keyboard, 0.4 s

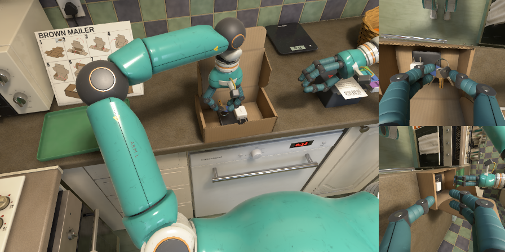R 315 511 540, -86 50 -14, -49 -87 -9, 27, tips 0 -22 145, 12 22 147, -12 22 147. L 72 555 509, -1 100 -1, -98 -1 -17, 27, tips 0 22 144, 12 -20 146, -12 -25 146. Base. Camera 1617, -4 79 62, 100 5 0

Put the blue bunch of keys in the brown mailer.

L> d9 f56 w22 x15
